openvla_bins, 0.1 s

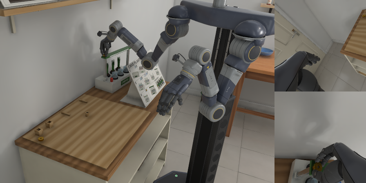R -221 -259 1748, -5 89 45, -58 -39 72, 17, tips 20 30 124, 25 62 125, 5 61 125, -10 43 56, -22 42 51. L 135 61 1036, -5 89 45, 81 -23 54, 96, tips 15 12 123, 21 -106 124, 4 -106 125, -13 -107 122, -28 -104 102. Base. Camera 835, 5 -89 -45

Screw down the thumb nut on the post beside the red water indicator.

129 127 128 128 128 128 7 125 114 134 130 136 131 127 135 131 128 128 128 128 128 128 128 128 128 128 128 128 255 128 128 128 128 128 128 128 128 128 128 128 128 128 128 128 128 128 128
